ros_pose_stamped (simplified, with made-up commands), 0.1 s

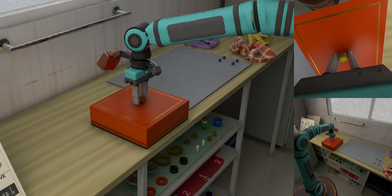R 664 151 898, 0 0 -100, 3 100 0, 31. Base. Camera -25 1103 1507, 51 -73 -46, -82 -57 1
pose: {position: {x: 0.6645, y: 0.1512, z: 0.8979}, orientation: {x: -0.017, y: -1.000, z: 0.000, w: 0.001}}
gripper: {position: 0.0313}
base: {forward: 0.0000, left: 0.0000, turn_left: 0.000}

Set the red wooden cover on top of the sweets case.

pose: {position: {x: 0.6640, y: 0.1513, z: 0.8948}, orientation: {x: -0.016, y: -1.000, z: -0.001, w: 0.001}}
gripper: {position: 0.0005}
base: {forward: -0.0001, left: 0.0002, turn_left: 0.000}
